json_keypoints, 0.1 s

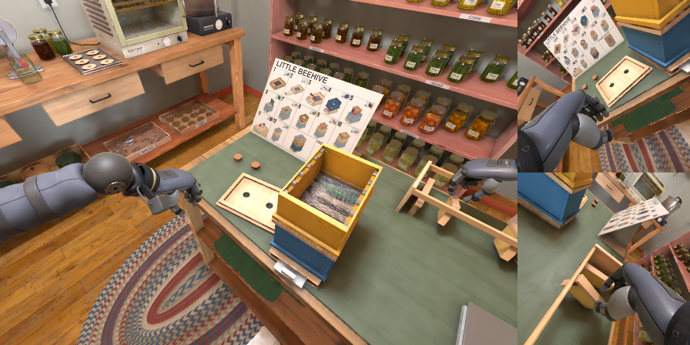R 466 -600 916, -1 0 -100, 76 65 -1, 9, tips 15 29 124, 15 63 125, 6 44 75, -10 40 66, -21 39 60. L 501 128 934, 0 0 -100, -71 71 0, 24, tips 15 -27 124, 21 -66 125, 4 -66 125, -12 -67 122, -28 -68 109. Base. Camera 130 -9 1422, 69 -8 -72, -11 -99 0
{"right": {"points": [467.3, -600.5, 1035.7, 454.9, -609.4, 915.8, 477.1, -590.5, 915.6], "thumb": [14.7, 29.5, 124.4], "index": [15.2, 63.5, 125.1], "middle": [6.4, 43.7, 74.6], "ring": [-9.8, 39.8, 65.8], "little": [-21.3, 39.0, 59.7]}, "left": {"points": [500.5, 128.2, 1054.2, 485.2, 143.5, 934.2, 516.1, 112.7, 934.2], "thumb": [14.7, -27.3, 124.4], "index": [21.2, -65.9, 125.1], "middle": [3.6, -65.9, 125.0], "ring": [-12.4, -66.9, 121.7], "little": [-28.0, -68.3, 109.2]}, "base": [0.0, 0.0, 0.000]}

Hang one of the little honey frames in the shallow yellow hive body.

{"right": {"points": [467.6, -600.0, 1033.7, 455.3, -608.9, 913.7, 477.3, -590.1, 913.6], "index": [15.0, 64.0, 125.2], "middle": [6.3, 43.3, 74.8], "ring": [-9.7, 39.9, 66.3], "little": [-21.0, 39.0, 59.8]}, "left": {"points": [500.6, 128.0, 1054.2, 485.5, 143.2, 934.1, 516.0, 112.7, 934.2], "thumb": [14.7, -27.6, 124.4], "ring": [-12.4, -66.6, 121.7], "little": [-27.9, -67.8, 109.2]}}
